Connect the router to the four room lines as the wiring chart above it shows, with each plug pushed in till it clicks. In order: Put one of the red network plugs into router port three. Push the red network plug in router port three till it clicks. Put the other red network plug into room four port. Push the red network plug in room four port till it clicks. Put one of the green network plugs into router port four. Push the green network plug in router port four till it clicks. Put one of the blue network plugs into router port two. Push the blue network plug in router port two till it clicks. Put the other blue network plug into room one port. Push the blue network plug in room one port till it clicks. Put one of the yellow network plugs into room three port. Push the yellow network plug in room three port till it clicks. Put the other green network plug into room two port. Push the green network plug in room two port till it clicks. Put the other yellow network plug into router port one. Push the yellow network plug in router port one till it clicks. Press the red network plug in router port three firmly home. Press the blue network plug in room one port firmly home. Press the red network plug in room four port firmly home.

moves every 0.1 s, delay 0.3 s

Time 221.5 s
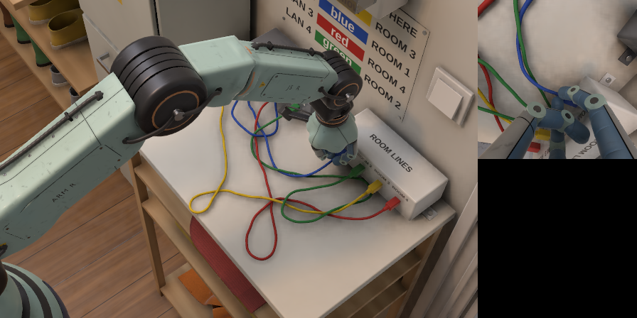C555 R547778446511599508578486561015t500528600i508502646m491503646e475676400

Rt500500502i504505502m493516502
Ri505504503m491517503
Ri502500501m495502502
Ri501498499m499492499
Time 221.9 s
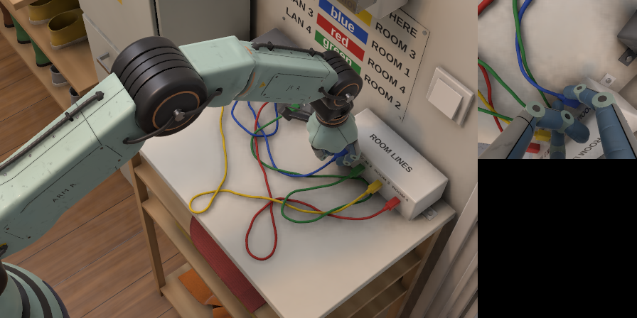C555 R547778446511599509578486561031t500528601i515513648m484514647e475676400

Ri501497498m502488498
Ri501498498
Rm502496499
Ri501500499m501498499
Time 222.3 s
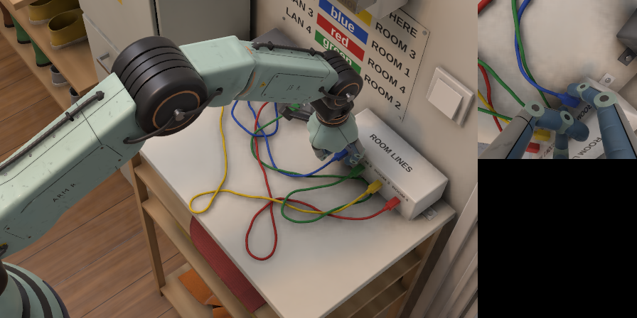C555 R547778446511599509578486561038t500528602i518513649m478520649e475676400

hold
R499499499
R493492493
R488484484
R488481472
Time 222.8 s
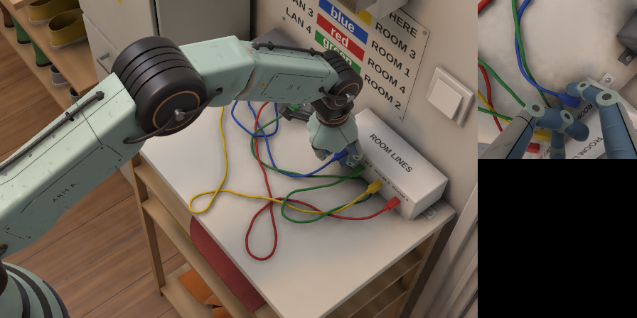C555 R547778446511599509578486561033t500528602i519511647m481512647e475676400

R492484463
R503490458
R515497459
R527501466
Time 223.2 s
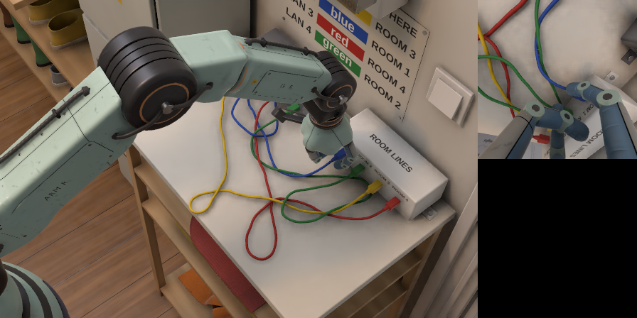C555 R543773439511599509578486561033t500528602i519511647m481512647e472667396

R535503474
R538503482
R536503489
R531503493
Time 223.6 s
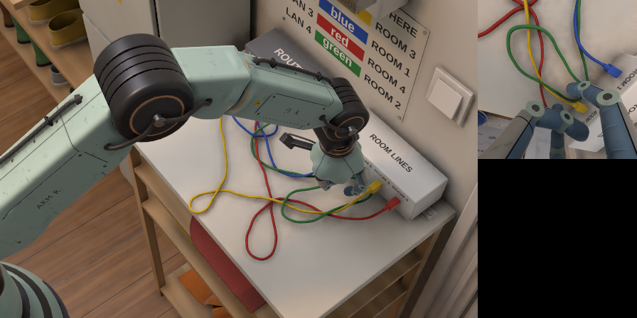C555 R551771421511599509578486561033t500528602i519511647m481512647e476666386

R524502494
R513501497
hold
hold
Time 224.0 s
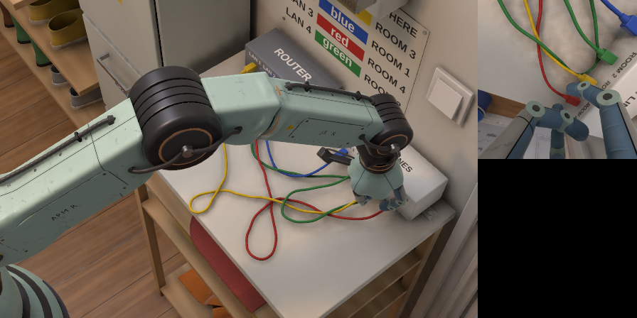C555 R565772416511599508578487561033t500528602i519511647m481512647e484677385

hold
R502506501
R503513502
R503516503
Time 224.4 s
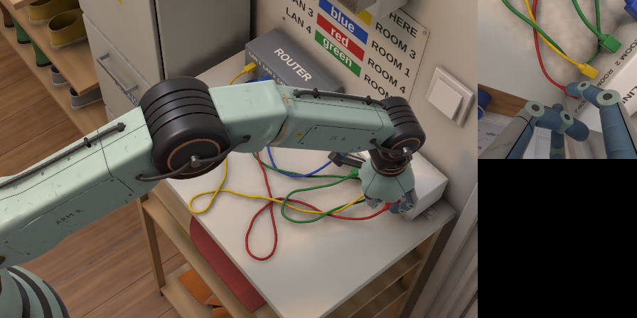C555 R567772416511599508578486561033t500528602i519511647m481512647e484678385

R502514503
R501508501
hold
R500500500
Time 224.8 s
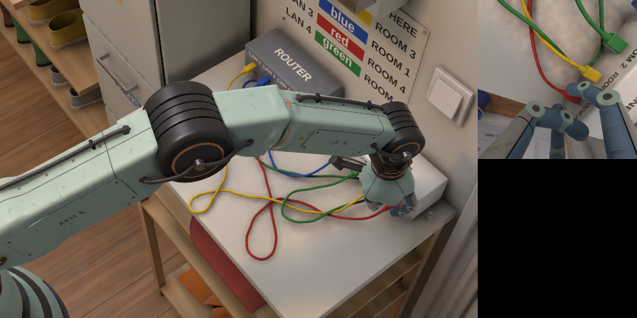C555 R568776416511599508578486561033t500528602i519511647m481512647e485681385

hold
Ri493496501m508495500
Rm507496501
Ri493496501m507496501
